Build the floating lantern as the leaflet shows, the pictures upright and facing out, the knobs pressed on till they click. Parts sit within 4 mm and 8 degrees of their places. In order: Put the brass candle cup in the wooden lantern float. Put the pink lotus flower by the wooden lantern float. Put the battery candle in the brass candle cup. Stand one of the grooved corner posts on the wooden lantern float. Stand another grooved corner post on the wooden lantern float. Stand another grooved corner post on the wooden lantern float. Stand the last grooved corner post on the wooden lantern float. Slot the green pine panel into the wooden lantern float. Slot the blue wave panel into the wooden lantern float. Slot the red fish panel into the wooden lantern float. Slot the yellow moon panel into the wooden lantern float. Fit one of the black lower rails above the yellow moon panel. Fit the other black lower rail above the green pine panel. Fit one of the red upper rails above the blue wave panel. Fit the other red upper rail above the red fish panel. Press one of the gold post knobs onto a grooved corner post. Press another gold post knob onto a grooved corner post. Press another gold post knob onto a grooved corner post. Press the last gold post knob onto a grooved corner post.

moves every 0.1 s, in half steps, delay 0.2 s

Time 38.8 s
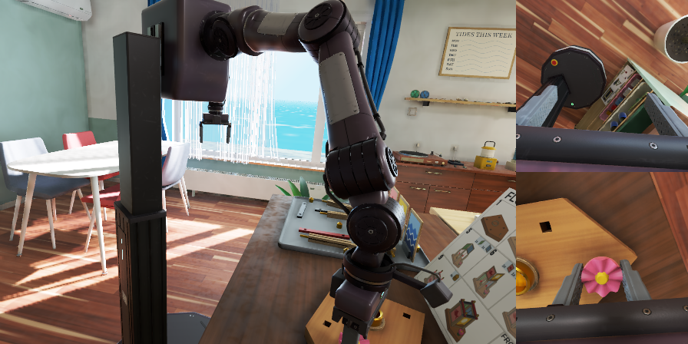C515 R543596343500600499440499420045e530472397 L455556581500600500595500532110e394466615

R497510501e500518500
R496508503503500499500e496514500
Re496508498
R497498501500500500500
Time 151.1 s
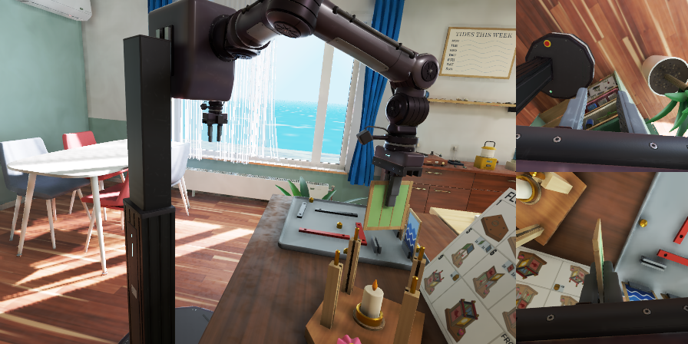C515 R579557410500600500486499599004e514461397 L453557591500600500574500567036e390467623

R463454416500568500500e462454495
R462456413500566500500e466466497
R467474426500548500500
R475492446500528500500
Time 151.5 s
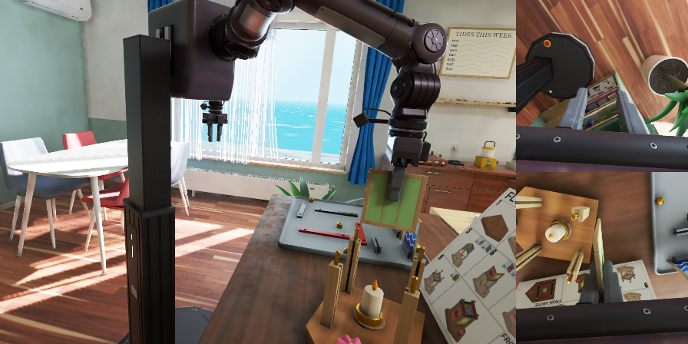C515 R572548391500600501538499593004e504451395 L453557591500600500574500567036e391467623

R487502472499514502500
R495504493
hold
hold
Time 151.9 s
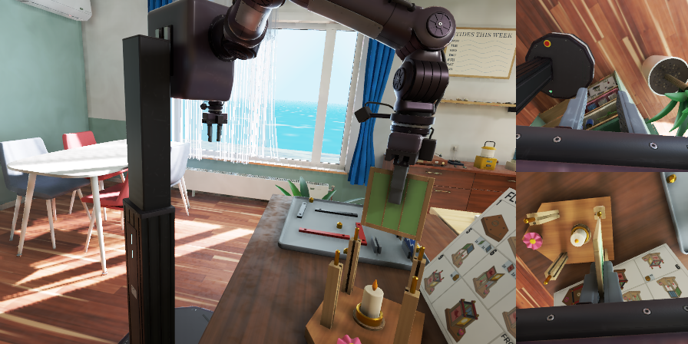C515 R568546381499600501556500583004e501449394 L453557591500600500574500567036e391467623

R496498500
hold
hold
hold
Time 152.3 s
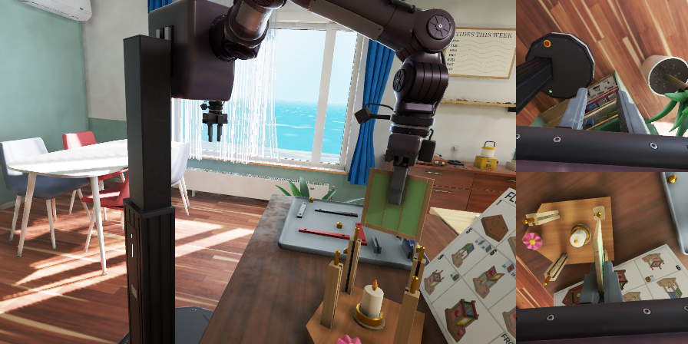C515 R568547381499600501556500583004e501450394 L453557591500600500574500567036e390467623

R497500501
R497504501
R497506501
R497506501
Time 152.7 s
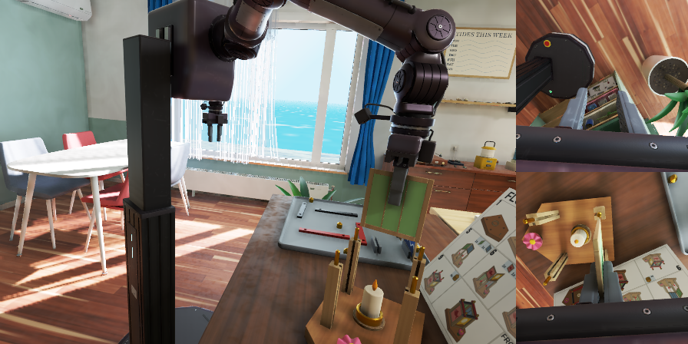C515 R568547381499600501556500583004e501450394 L453557591500600500574500567036e391467623

R497508501
R498508499
R498508499
R497508501
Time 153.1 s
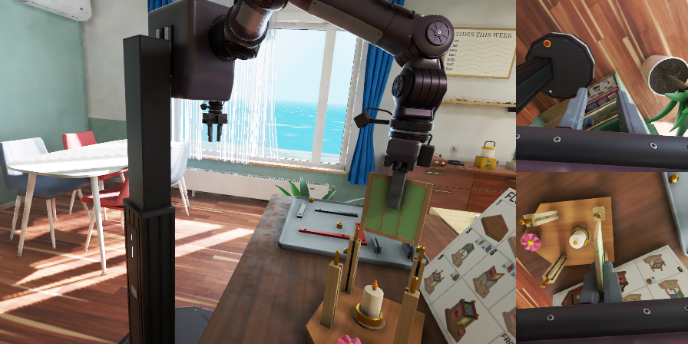C515 R568549381499600501556500583004e502450394 L453557591500600500574500567036e390467623

R497508501498500499500
R496508500
R496508500
R497508501
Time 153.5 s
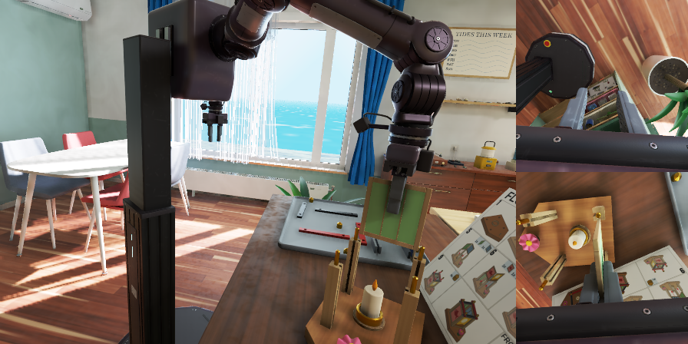C515 R568551381499600500556500583004e502451394 L453557591500600500574500567036e391467623

R498508499
R496508498
R496508500
R497506501
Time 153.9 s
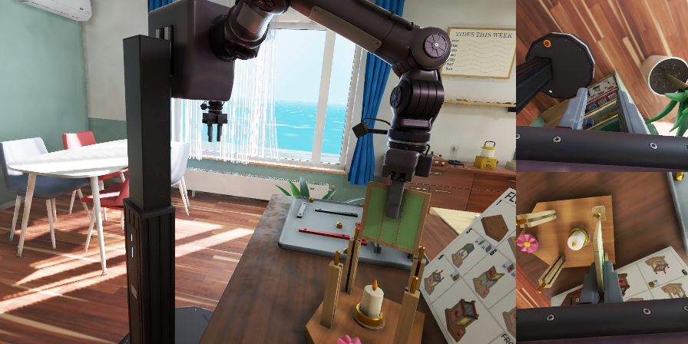C515 R568554381499600500556500583004e503452394 L453557591500600500574500567036e390467623

R497506501
R497508501
R497508501
R496508500
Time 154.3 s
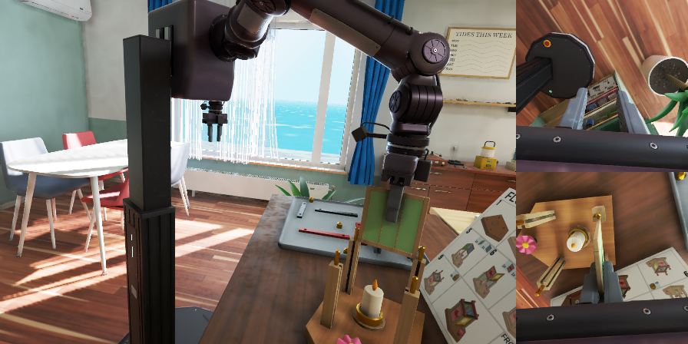C515 R568556381499600500556500583004e503452394 L453557591500600500574500567036e390467623

R497506501
hold
hold
hold
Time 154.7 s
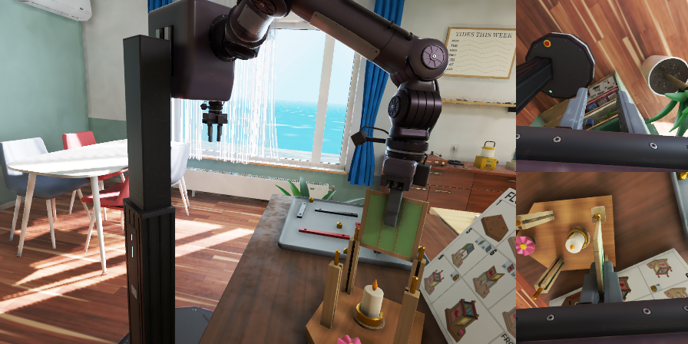C515 R568558382499600500556500583004e504453394 L453557591500600500574500567036e390467623

R496524500
R496552498
R498566499
R497568501
R497564501
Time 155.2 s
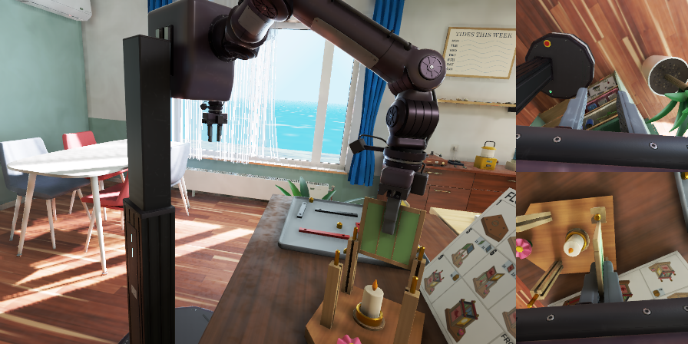C515 R568563381499600500556500583004e506455395 L453557591500600500574500567036e390467623

R496558500
R496550500e522528506
R497540501
R498528499
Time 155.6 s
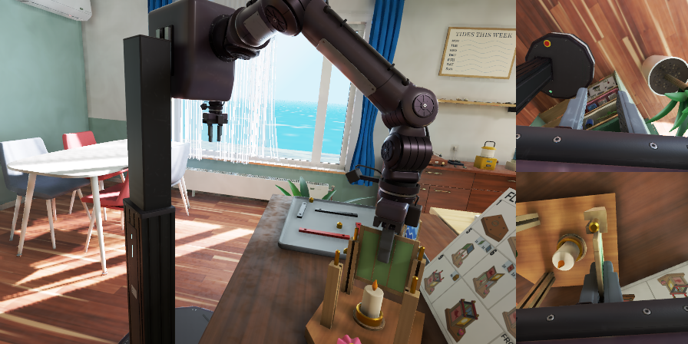C515 R568578381499600500556500583004e513460396 L453557591500600500574500567036e390467623

R496518498
R497508501
hold
hold
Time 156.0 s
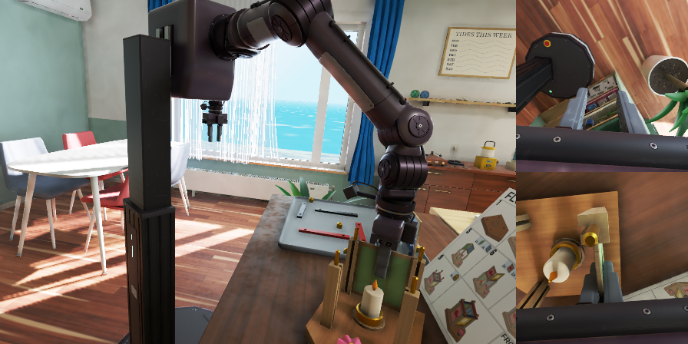C515 R568586381499600500556500583004e516464397 L453557591500600500574500567036e390467623

hold
hold
R496496500500500500521
hold
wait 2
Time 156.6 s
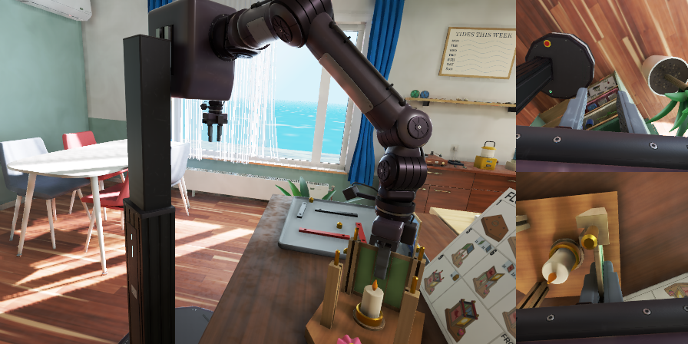C515 R568586381499600500556500583004e516464397 L453557591500600500574500567036e391467623

hold
hold
hold
hold
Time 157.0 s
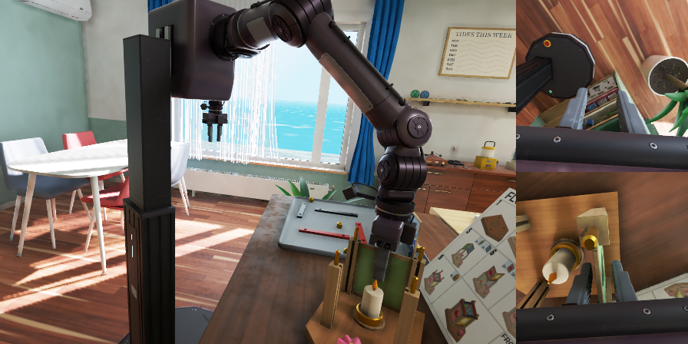C515 R568586381499600500556500583025e516464397 L453557591500600500574500567036e391467623

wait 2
R497478501
R497454501
R496434498
R499426502501494498500
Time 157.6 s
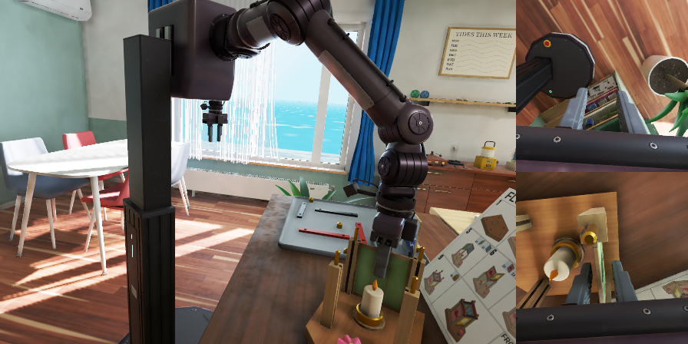C515 R568581381499600500556500583025e513462396 L453557591500600500574500567036e391467623

R506436512500472500500
R516454523500446500500
R525476532500432500500
R526490534500430500500
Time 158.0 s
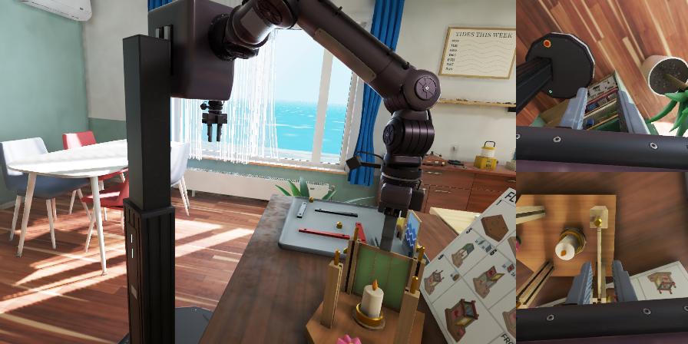C515 R569569383500600500542500591025e509457395 L453557591500600500574500567036e391467623

R524496534500428500500
R522498533500428500500
R520498532500430500500e523504509
R520498532500430500500e523506509
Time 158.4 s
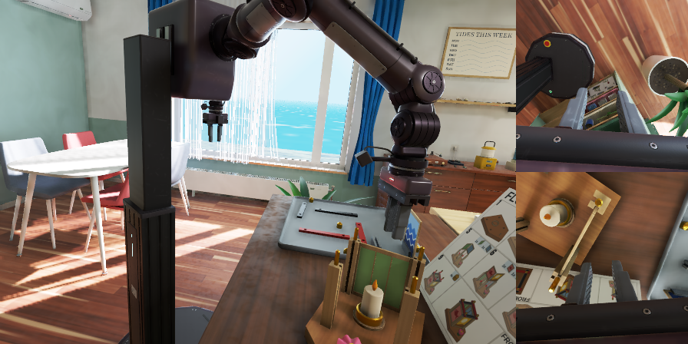C515 R575567390500600500489500599025e514453397 L453557591500600500574500567036e391467623

R521498530500430500500e525496512
R522500528500430500500e525498512
R519500529500430500500e523502511
R521498530501430498500
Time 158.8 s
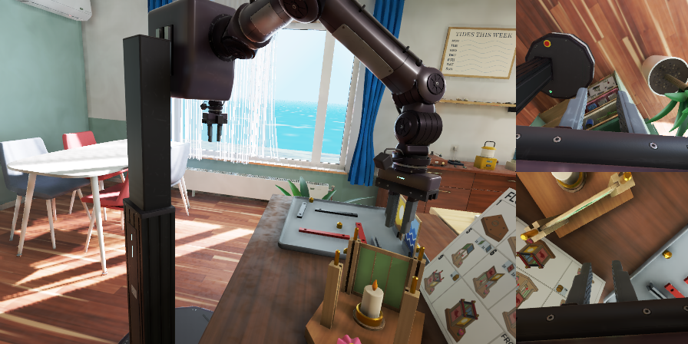C515 R581567398500600500434500575025e520453400 L453557591500600500574500567036e390467623

R518500527500430500500
R518500527500428500500
R518498527500428500500
R518498527500430500500
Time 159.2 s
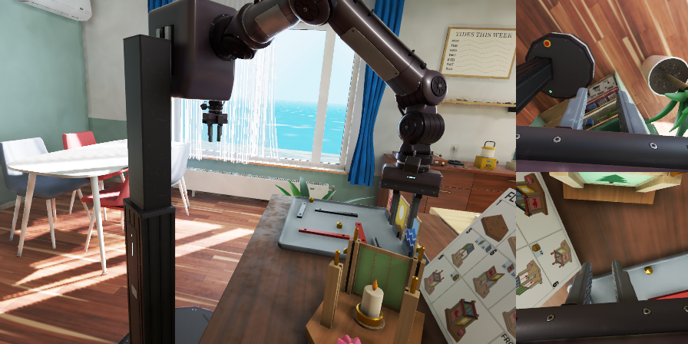C515 R586567403500600500407500536025e524453402 L453557591500600500574500567036e391467623

R520498527501430498500
R519498529501430498500
R518498527500430500500
R518500527500428500500
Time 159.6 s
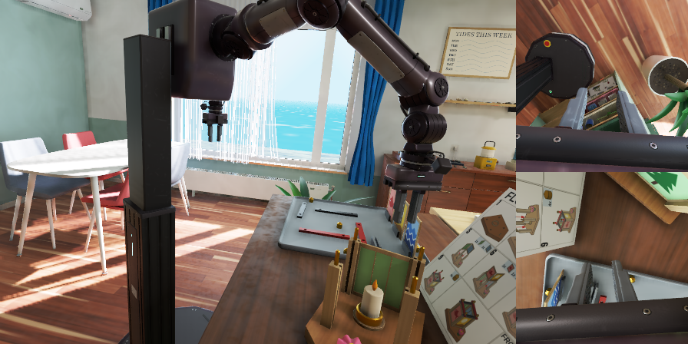C515 R591567409500600500402500482025e528454405 L453557591500600500574500567036e390467623

R518500527501428498500
R517498528498430499500
R518498527498430499500
R520500527500428500500
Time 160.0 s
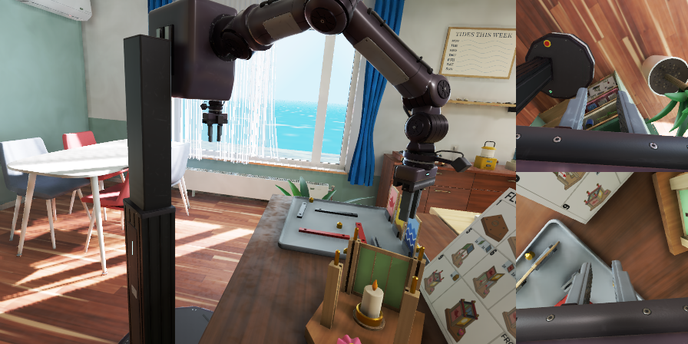C515 R595567415500600500425500433025e532456407 L453557591500600500574500567036e390467623

R519498529500428500500
R517498528500430500500
R517498528500430500500
R520498527501430498500
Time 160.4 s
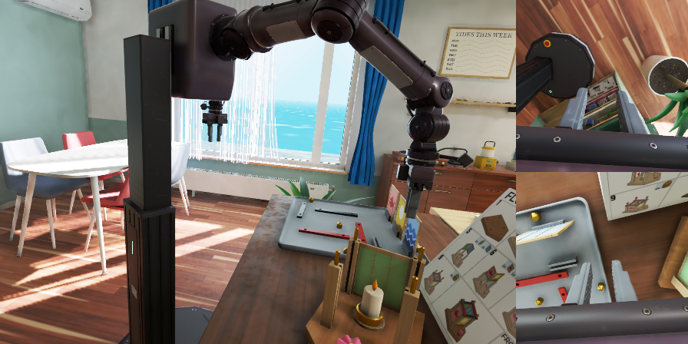C515 R601567423500600500478500403025e537460411 L453557591500600500574500567036e390467623

R522500528501430498500
R519500529500428500500
R520498532500428500500
R522498533500430500500
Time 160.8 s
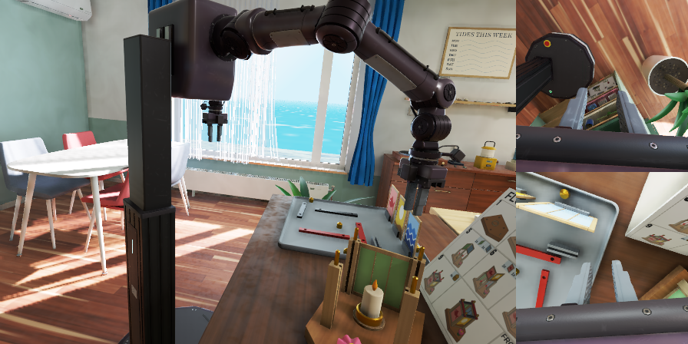C515 R605568428500600500525500403025e540463413 L453557591500600500574500567036e390467623

R522500533500430500500
R522500533500428500500
R524498534499428497500
R526500534499432497500e527516535
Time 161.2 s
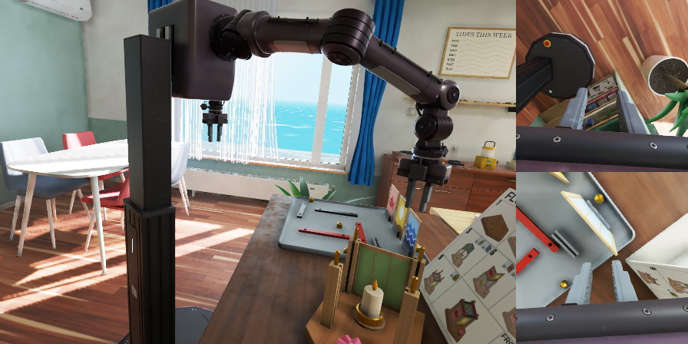C515 R612568436499600500577501436025e545470420 L453557591500600500574500567036e390467623

R524508534500444500500
R522512533500460500500
R509512518500478500500
R502506505
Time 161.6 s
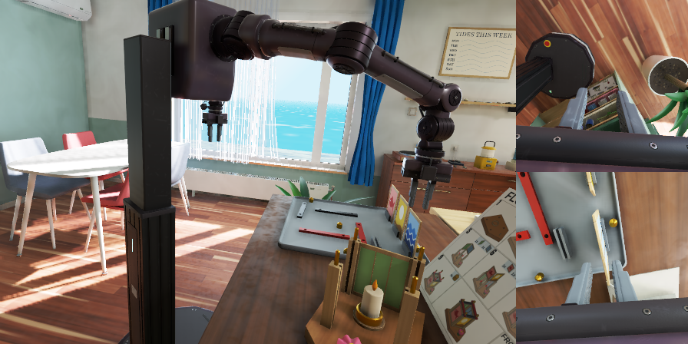C515 R617570444500600500596500473025e550474427 L453557591500600500574500567036e390467623

hold
hold
hold
hold
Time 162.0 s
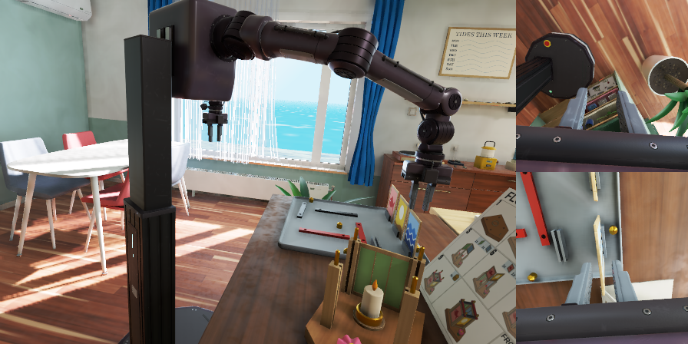C515 R618571444500600501597500476025e551475429 L453557591500600500574500567036e390467623

hold
hold
R495524497500498500500
R495550497500496500500
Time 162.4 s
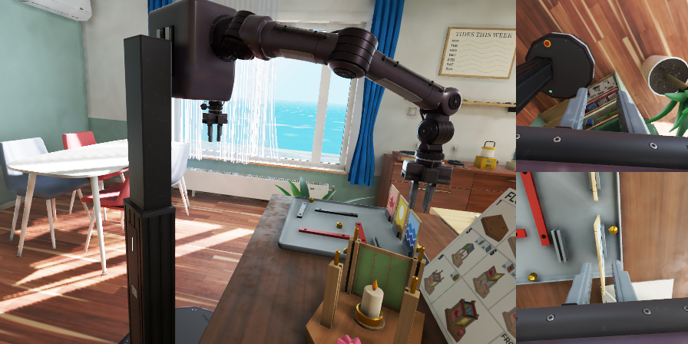C515 R618571444500600500597500476025e551475429 L453557591500600500574500567036e390467623

R496564498
R498564499
R496552500
R496536500
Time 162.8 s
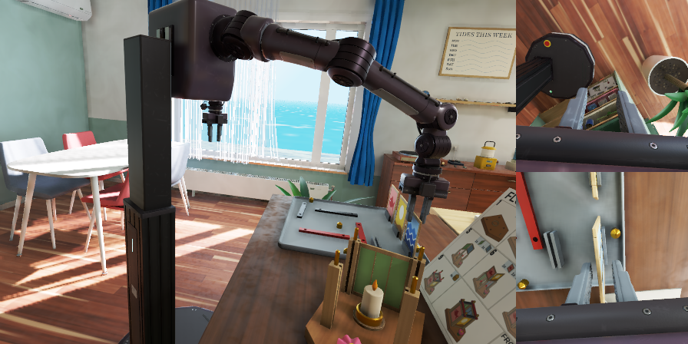C515 R618583444499600500598501478025e552479432 L453557591500600500574500567036e390467623

R496518500
hold
hold
R496496498498500499476
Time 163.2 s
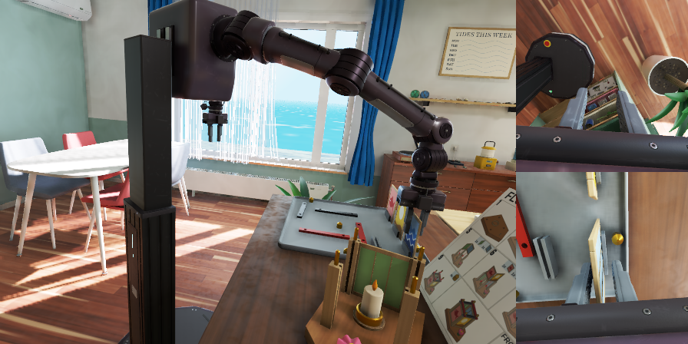C515 R618590444500600500598500478025e553484437 L453557591500600500574500567036e390467623

hold
hold
hold
hold
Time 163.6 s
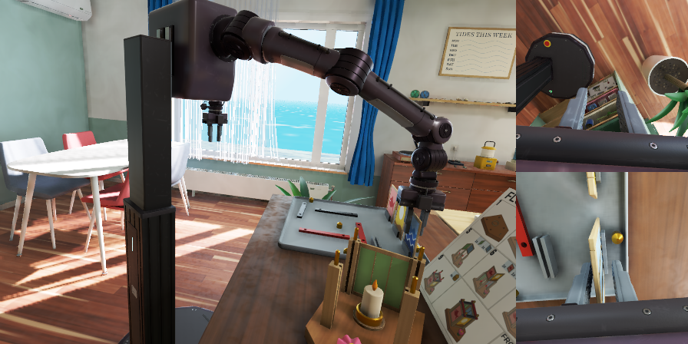C515 R618590444500600500598500478025e553484437 L453557591500600500574500567036e390467623

hold
hold
hold
R497470501
R495440497501504498500
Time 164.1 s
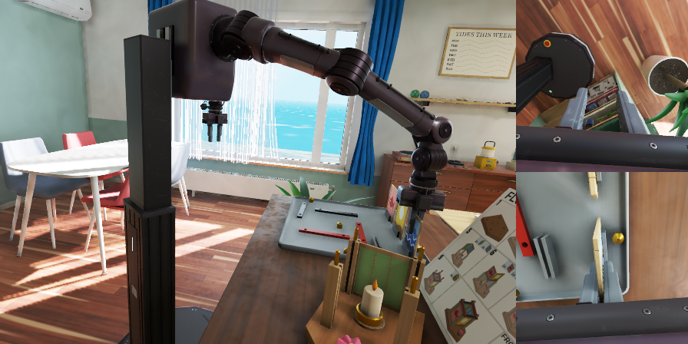C515 R618590444500600500598500478004e553484437 L453557591500600500574500567036e390467623

R484428477501530498500
R473430458500556500500
R465442443502568501500
R462456440502572501500
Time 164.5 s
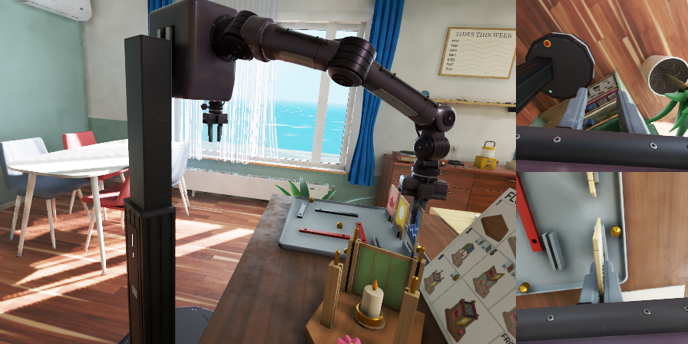C515 R616578441501600500593499463004e549475426 L453557591500600500574500567036e390467623

R462464440500572500500
R466466442500574500500
R467466444500574500500
R466466446500572500500
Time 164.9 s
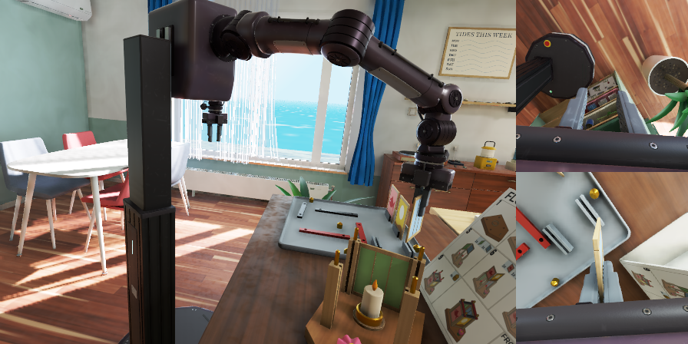C515 R609569427500600500560500420004e541466415 L453557591500600500574500567036e390467623

R466468446500572500500
R466470446502574501500
R468470447502574501500
R468470447499572502500
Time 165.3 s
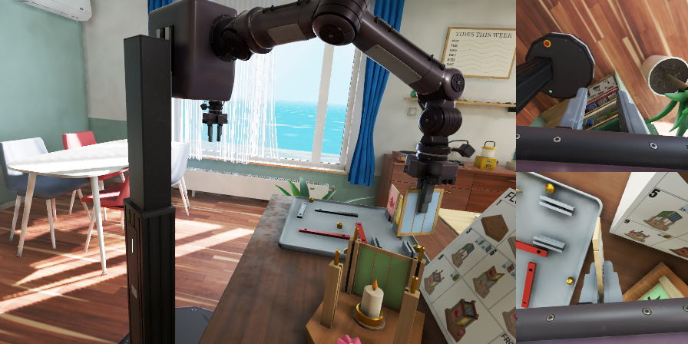C515 R602562415500600500507500400004e535457409 L453557591500600500574500567036e390467623

R470468448499572502500e471482482
R470468448500574500500e467486480
R467470449500572500500
R466470446500572500500
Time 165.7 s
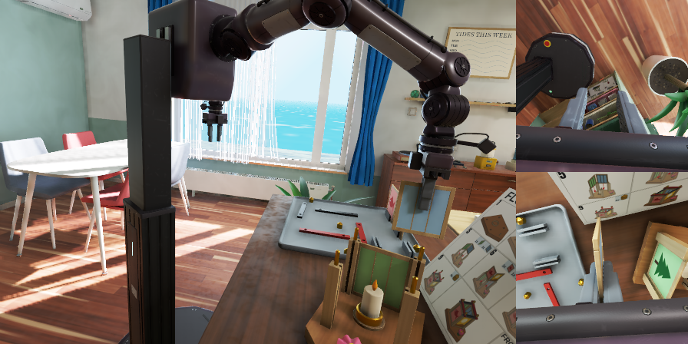C515 R596555403500600501453500412004e528452404 L453557591500600500574500567036e390467623

R468470447500574500500
R468470447500574500500
R465472443499572502500
R466474442499572502500
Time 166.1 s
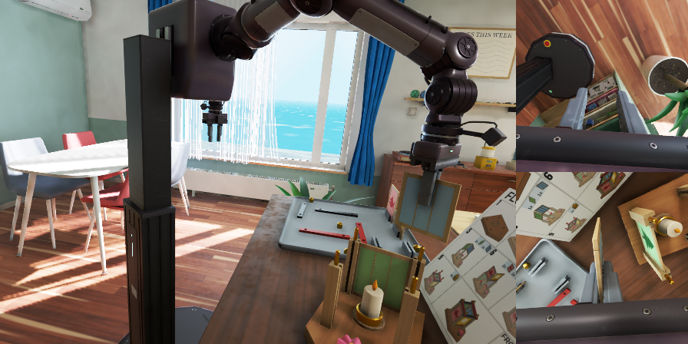C515 R589549391500600501413500451004e521448401 L453557591500600500574500567036e390467623

R465480439500572500500e473506487
R460484434500572500500
R459490429500572500500
R458496426498570499500
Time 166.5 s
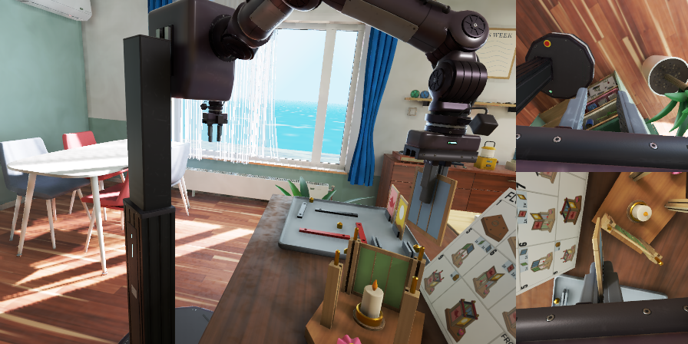C515 R583545380500600501400500498004e516448399 L453557591500600500574500567036e390467623

R462506435498556499500
R468510447500540500500
R481510471500520500500
R493506492
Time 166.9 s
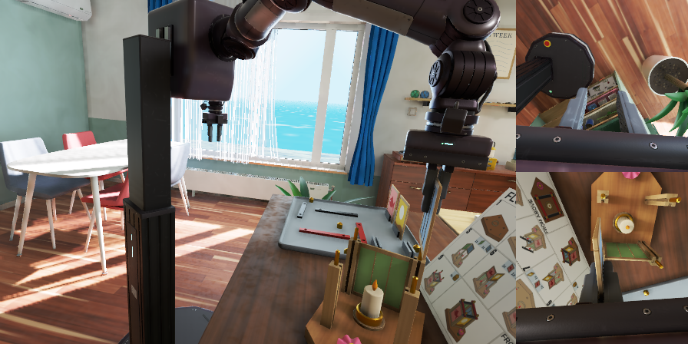C515 R574545363500600501414500550004e512451397 L453557591500600500574500567036e390467623

hold
hold
R496498500500500500500
hold
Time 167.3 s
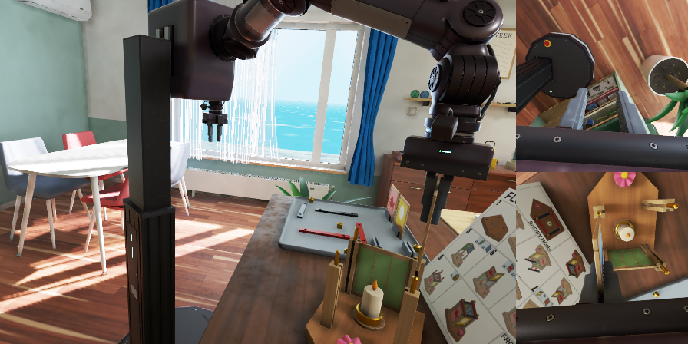C515 R573546360500600500417500555004e512451397 L453557591500600500574500567036e390467623

hold
R497502501
R497506501501500498500
R497508501
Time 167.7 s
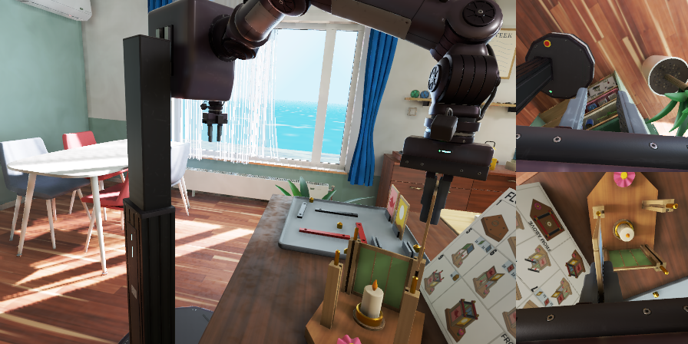C515 R572546360500600500417500555004e512451397 L453557591500600500574500567036e390467623

R497508501
R497510501
R497510501
R497510501
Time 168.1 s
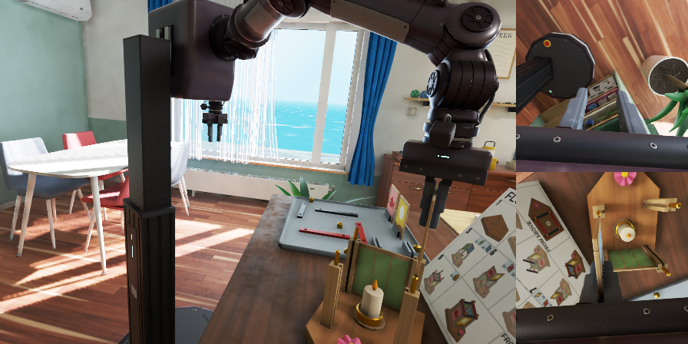C515 R573549361501600501417500555004e512452397 L453557591500600500574500567036e390467623

R496508500
R497508501
R497508501
R496510500
